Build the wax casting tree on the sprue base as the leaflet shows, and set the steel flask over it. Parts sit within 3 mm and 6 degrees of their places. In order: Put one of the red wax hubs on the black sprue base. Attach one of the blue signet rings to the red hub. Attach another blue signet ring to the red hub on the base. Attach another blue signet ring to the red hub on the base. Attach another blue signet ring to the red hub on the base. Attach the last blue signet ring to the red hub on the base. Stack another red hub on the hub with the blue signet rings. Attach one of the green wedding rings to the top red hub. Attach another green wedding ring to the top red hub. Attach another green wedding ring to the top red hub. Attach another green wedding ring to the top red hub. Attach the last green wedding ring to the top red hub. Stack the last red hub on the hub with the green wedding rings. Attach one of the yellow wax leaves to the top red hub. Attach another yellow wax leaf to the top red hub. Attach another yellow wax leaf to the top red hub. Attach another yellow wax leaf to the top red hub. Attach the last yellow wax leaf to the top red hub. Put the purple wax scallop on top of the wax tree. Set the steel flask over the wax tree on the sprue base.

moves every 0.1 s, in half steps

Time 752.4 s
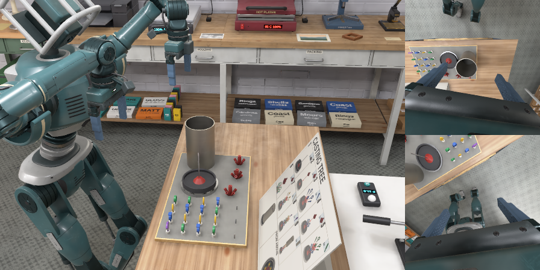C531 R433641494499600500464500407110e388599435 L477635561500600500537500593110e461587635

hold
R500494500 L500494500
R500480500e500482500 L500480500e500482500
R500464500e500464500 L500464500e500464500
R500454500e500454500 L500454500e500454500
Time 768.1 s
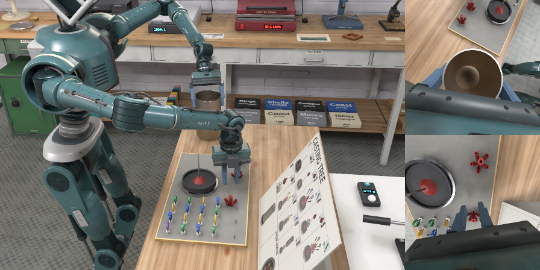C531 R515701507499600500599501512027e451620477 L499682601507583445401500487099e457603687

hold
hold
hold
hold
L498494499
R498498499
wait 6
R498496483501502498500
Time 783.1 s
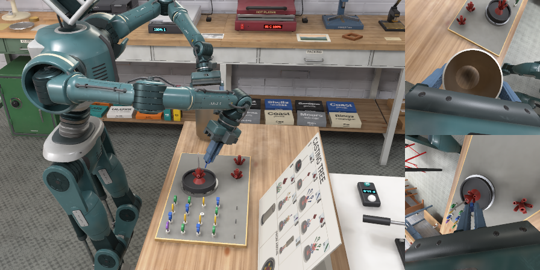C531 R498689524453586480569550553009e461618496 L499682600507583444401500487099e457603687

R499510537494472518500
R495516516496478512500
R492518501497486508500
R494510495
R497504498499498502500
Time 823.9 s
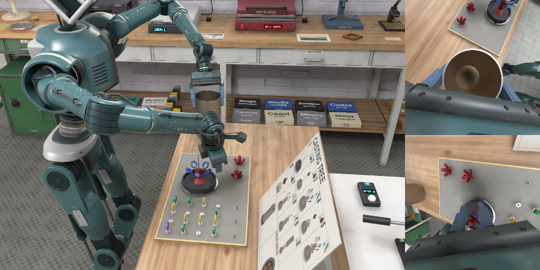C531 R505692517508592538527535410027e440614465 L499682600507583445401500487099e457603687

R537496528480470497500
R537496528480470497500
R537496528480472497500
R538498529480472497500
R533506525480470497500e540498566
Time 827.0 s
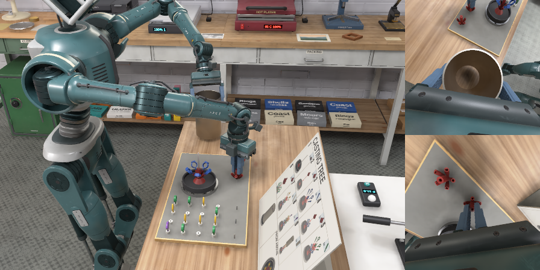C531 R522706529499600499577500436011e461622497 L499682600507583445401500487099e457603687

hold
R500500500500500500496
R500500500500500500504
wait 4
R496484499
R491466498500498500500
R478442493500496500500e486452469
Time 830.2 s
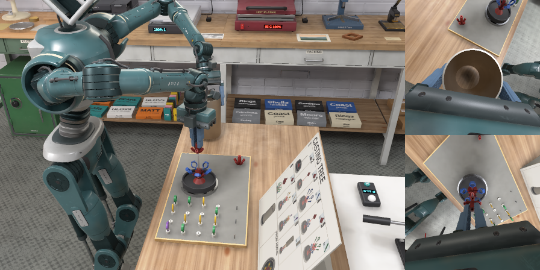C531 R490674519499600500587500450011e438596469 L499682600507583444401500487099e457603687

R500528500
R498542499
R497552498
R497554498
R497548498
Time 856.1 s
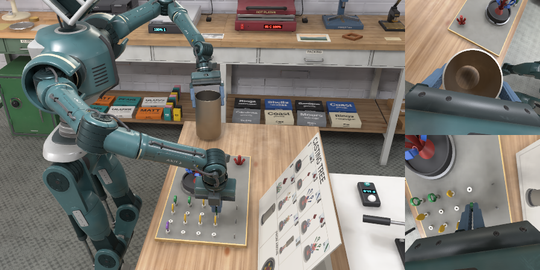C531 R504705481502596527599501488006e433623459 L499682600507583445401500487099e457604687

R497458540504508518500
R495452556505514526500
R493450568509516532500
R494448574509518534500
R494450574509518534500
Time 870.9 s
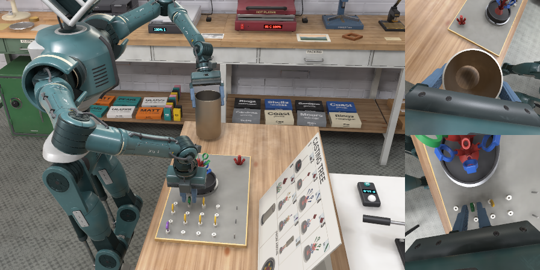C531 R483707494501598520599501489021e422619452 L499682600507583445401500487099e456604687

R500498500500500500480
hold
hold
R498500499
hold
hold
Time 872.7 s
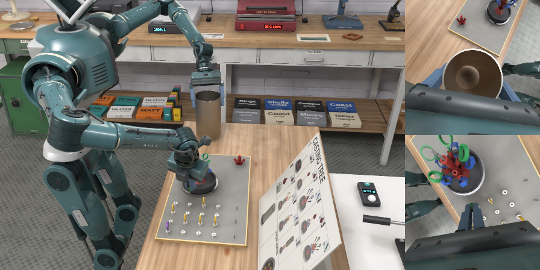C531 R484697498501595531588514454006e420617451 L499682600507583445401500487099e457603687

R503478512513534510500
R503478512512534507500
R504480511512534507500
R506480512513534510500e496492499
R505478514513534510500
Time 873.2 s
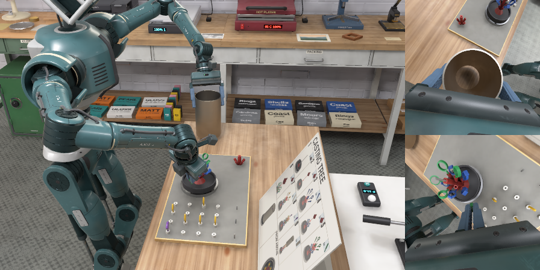C531 R486691501505591541567527431006e417616450 L499682600507583445401500487099e457603687

R505478514511532508500
R503478512511532508500
R504480511513534510500
R504480511513534510500
R504478511511534508500
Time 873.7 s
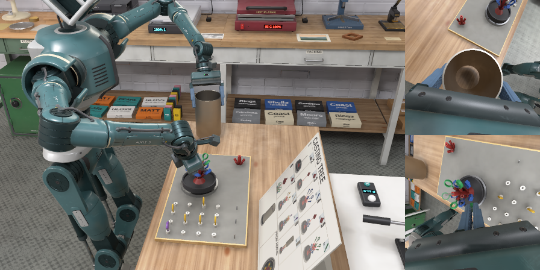C531 R487686505512587548540540418006e415615449 L499682600507583444401500487099e457604687

R506478512511534508500
R506480512514534508500
R504482511514534508500e490492497
R504486511511534508500
R502498514511534508500
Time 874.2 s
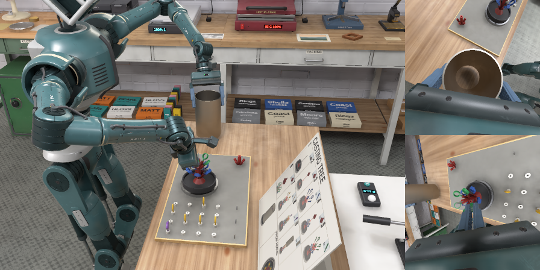C531 R489681508521583552509551414006e412614448 L499682600507583444401500487099e457603687

R500512513511532508500
R498516509510526507500
R498512506508518503500
R498506503506510502500
R499502502502504501500
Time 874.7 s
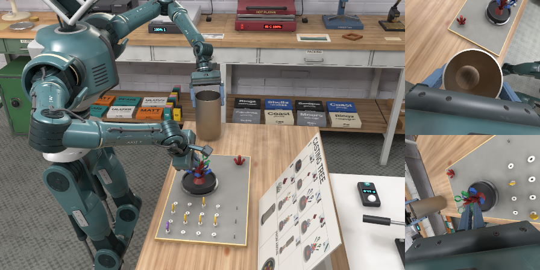C531 R489684510527580553489557419006e410615448 L499682600507583445401500487099e457603687

R500500500
hold
hold
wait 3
R499502502
R499504504
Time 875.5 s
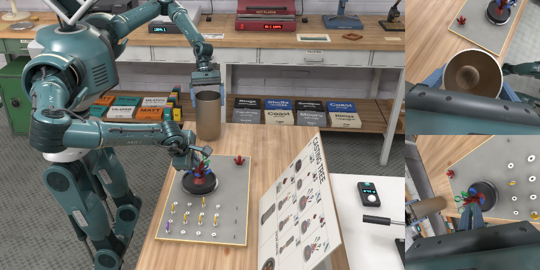C531 R489684510528581553488557419006e411615448 L499682600507583445401500487099e457603687

R499508504499498502500
R499508504
R500508507
R500508507
R499508504503500500500
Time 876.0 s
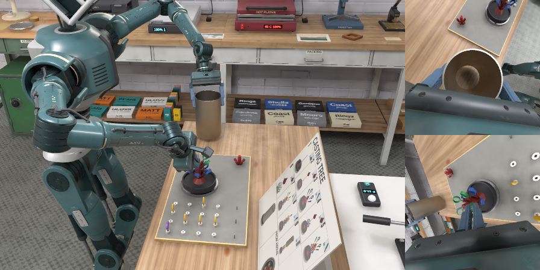C531 R489687512526581552489557418006e413615449 L499682600507583445401500487099e457603687

R500506503506500499500
R500506503507500498500
R499504502
hold
hold
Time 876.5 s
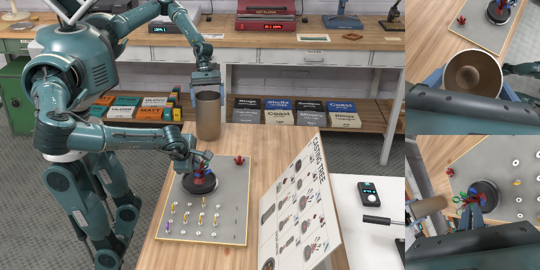C531 R489688513527579555489560420006e412617448 L499682600507583445401500487099e457603687

R498500499502502501500
R498500499500504503515
hold
hold
hold
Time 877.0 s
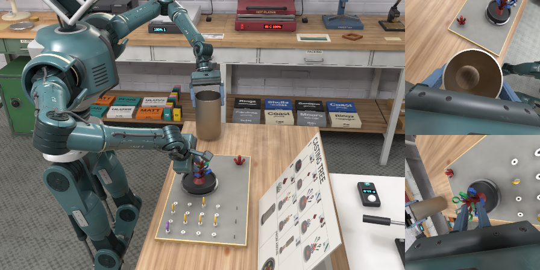C531 R489688512527579555487559421021e412617448 L499682600507583445401500487099e457603687

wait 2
R499490494
R497480488500498500505
R499468482497490498500
R505464481494482495500
R513468487489474494500
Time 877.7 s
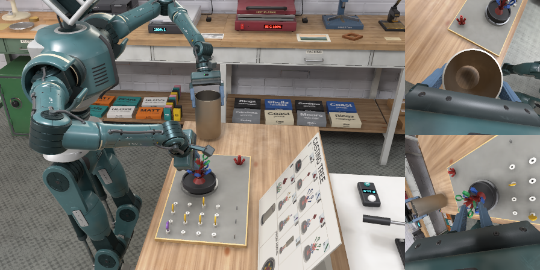C531 R489683510525580555492558419026e411616448 L499682600507583445401500487099e457603687

R520480497486468495500e535482514
R527494508488466493500e551484522
R533506515488466493500
R534514521488466493500
R532514524486466492500
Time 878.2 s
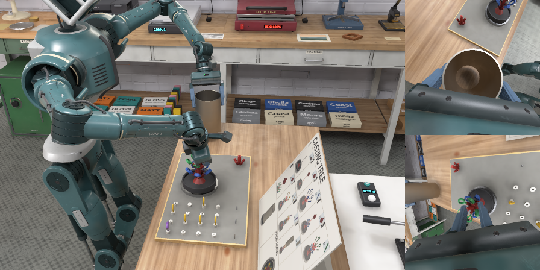C531 R497681511513585551523548415026e423613453 L499682600507583445401500487099e457604687

R527514531486466492500
R523514533486466492500
R522516534488466493500
R522514534488466493500
R522514534486466492500
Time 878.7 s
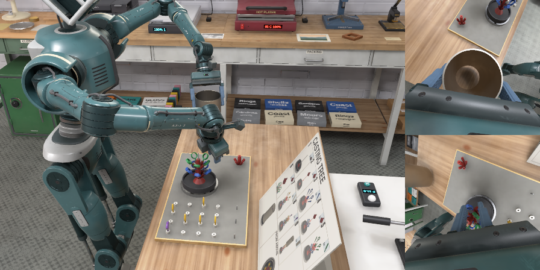C531 R504685520503590544552536423026e437614463 L499682600507583445401500487099e457604687

R522514534486466492500e546494545
R522514534486466492500
R523514535486466492500
R522516534488466493500
R523514533488466493500
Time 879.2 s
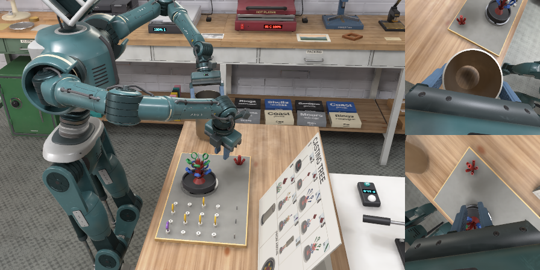C531 R509689528498594533574524438026e449615475 L499682600507583445401500487099e456604687

R523514533486466492500
R525514534486466492500
R525514534486466492500
R525514534488466493500
R525514534488466493500e525502559
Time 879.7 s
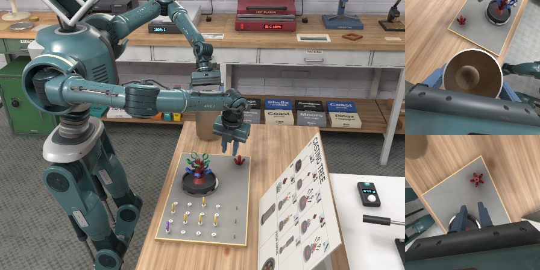C531 R517693538495598519593512465026e458617490 L499682600507583445401500487099e456604687

R525514534486466492500
R525514534486466492500
R523516533488466493500
R523516530489466492500
R521518526487468490500
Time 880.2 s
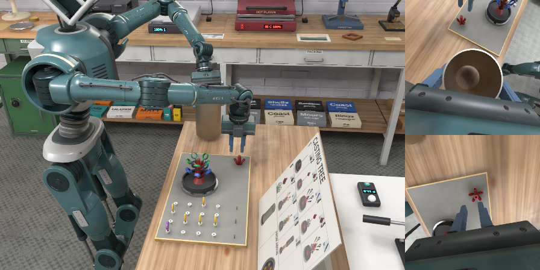C531 R523697547497600507600503496026e463620506 L499682600507583445401500487099e457604687

R512520517488474493500
R504518508492480497500
R502510501497490498500
hold
hold
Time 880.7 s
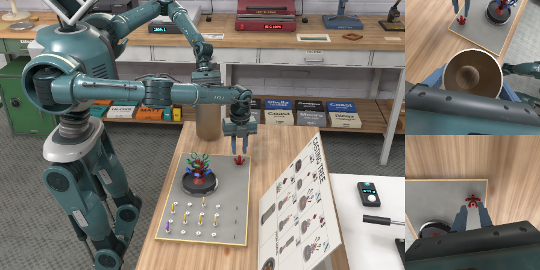C531 R525701549500600500599500511026e464623511 L499682600507583445401500487099e457604687

hold
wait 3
R500504500
R500510500
R500514500497498500500
R501516498
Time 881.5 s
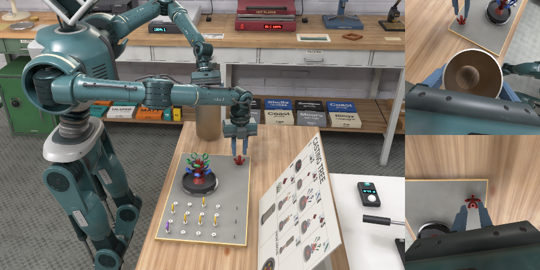C531 R525702549500600500599500511026e464624512 L499682600507583445401500487099e457604687

R500518500
R498518499
R498514499
R500508500
R500504500
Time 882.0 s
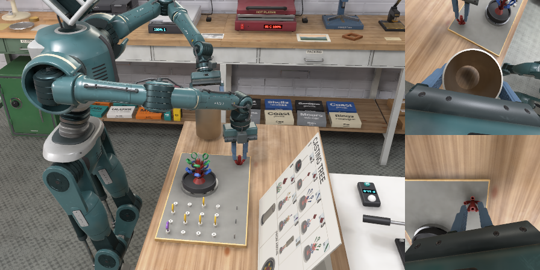C531 R526706549500600499599500511026e464627513 L499682600507583445401500487099e457604687

hold
hold
R498498499500500500482
hold
R500498500
hold
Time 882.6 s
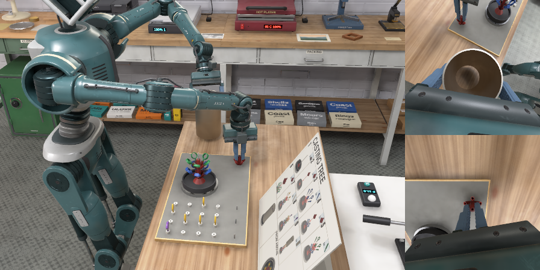C531 R525707549500600499599500511012e464627513 L499682600507583445401500487099e457604687

hold
hold
R497500500500500500496
R498500499500500500504
hold
R500500500
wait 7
R497484500500502500500
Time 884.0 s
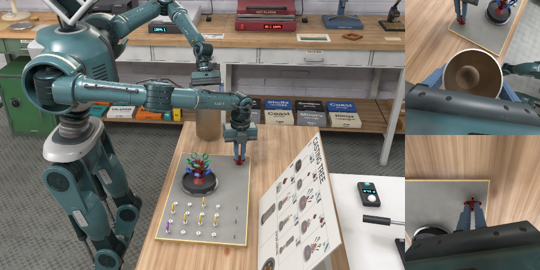C531 R526707549500600499599501511011e464627513 L499682600507583445401500487099e457604687

R492466497500506500500e501470486
R482444484501516498500e496448459 Le498500503
R466432469501524498500e490434437
R450432457502528501500
R436440449500530503500
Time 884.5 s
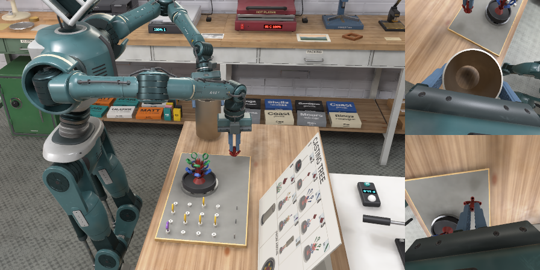C531 R519693543501600499600499496011e462614501 L499682600507583445401500487099e456604687

R432444443500530503500
R432444443502530501500
R432444443502532501500e449446426
R432446443499532502500
R432446443499530502500
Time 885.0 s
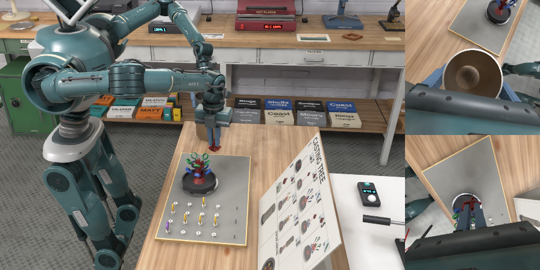C531 R502679529500600500595499468011e449599480 L499682600507583444401500487099e456604687

R436448446502530501500
R448460456502524501500
R463474469499518502500
R481488485
hold
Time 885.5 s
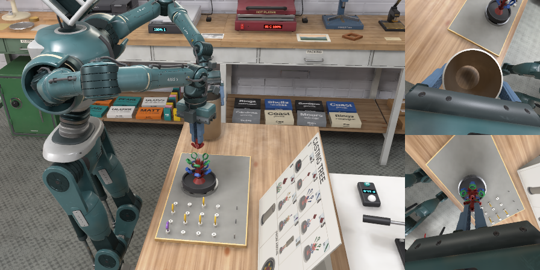C531 R490670519500600500587500450011e437595469 L499682600507583444401500487099e456604687

hold
R498500499
hold
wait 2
R500504500
R498508499502500501500
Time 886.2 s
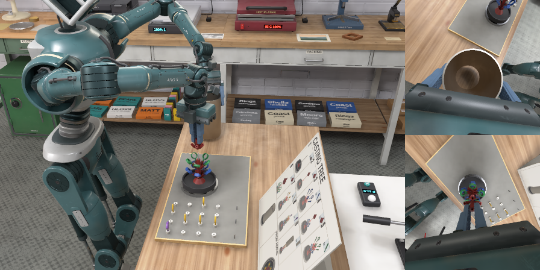C531 R490670519500600500587500451011e438595469 L499682600507583444401500487099e456604687

R498514499
R498516499
R499516502
R499516502500500500500
R500520500e506502505
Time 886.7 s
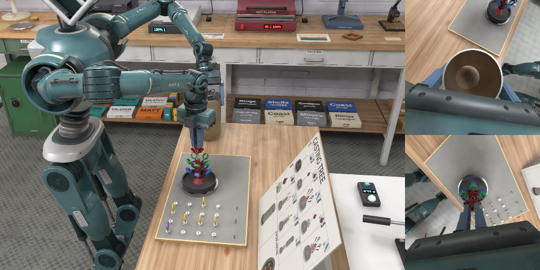C531 R490675519499600500587501451011e439597469 L499682600507583444401500487099e456604687

R498526499
R497528500
R498524499
R497516498
R497508498
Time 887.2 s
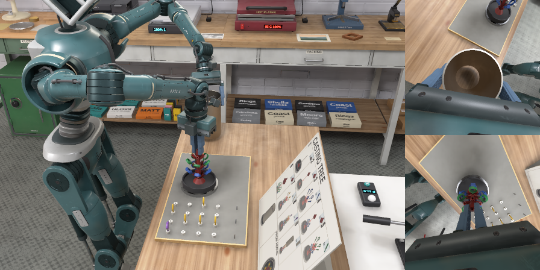C531 R490680519499600500587501451011e440599469 L499682600507583444401500487099e456604687

R497504498
hold
hold
R498500499500500500500
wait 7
R498500499500500500511
hold
hold
hold
hold
hold
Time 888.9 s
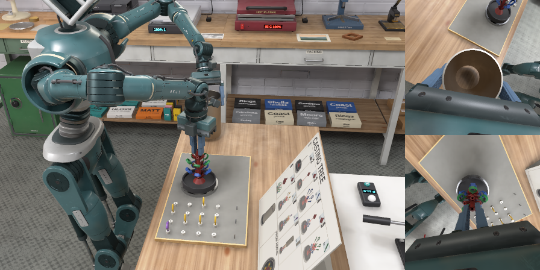C531 R490680519499600500587501451019e440599469 L499682600507583444401500487099e457604687

hold
hold
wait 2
R499488502
R498478499499500502500
R499474492502498501500
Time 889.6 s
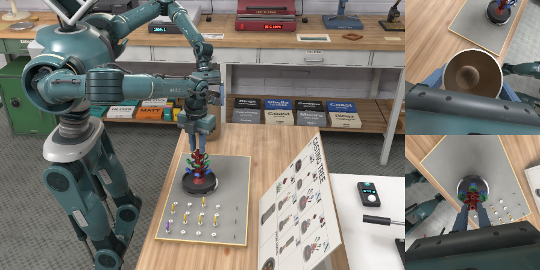C531 R490678519499600500587501451022e440598469 L499682600507583444401500487099e456604687

R501480478503492500497
R506506452507484498500
R512536428508476496500
R511556416511472496500e466542459
R512562418512472494500e467540465
